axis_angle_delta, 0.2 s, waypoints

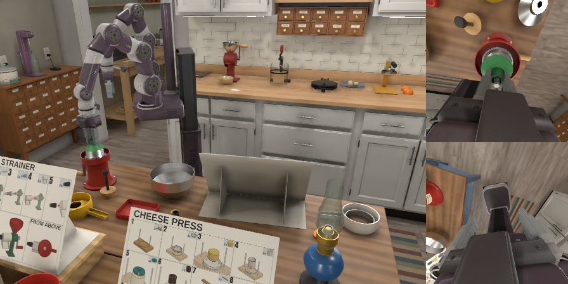R 283 -36 1105, 0 0 -100, 0 -100 0, 94. L 333 374 998, -1 -1 -100, 87 -49 -1, 27. Base. Camera 17 1818 1588, -15 -90 -40, -99 17 -1

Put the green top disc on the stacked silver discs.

right position: 0.0 0.0 0.0
left position: 0.0 0.0 -0.6; rotation: 0.72 -0.70 0.04 0.1; gripper: 0.0
base: 0.0 0.0 0.0
